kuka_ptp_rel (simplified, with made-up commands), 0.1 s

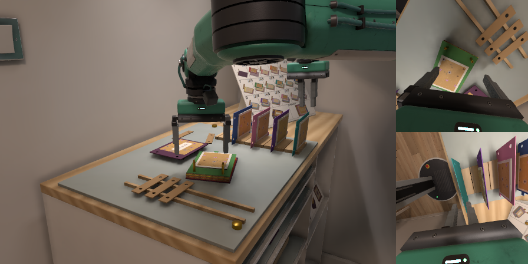R joints 105 20 -102 119 -76 75 5, 399 -1 147, -10 1 -99, 99 2 -10, 22. L joints 97 63 -108 110 89 -78 -4, 534 355 72, -1 0 -100, 76 65 -1, 110. Torso joints 644. Base. Camera 94 936 335, 59 -76 -29, -79 -61 0

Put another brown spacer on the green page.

R: PTP_REL {A1 0.43, A2 -0.17, A3 -0.29, A4 0.91, A5 -1.85, A6 -0.14, A7 0.09}
L: PTP_REL {A1 -0.01, A2 0.66, A3 0.34, A4 -1.09, A5 0.38, A6 -0.25, A7 2.20}
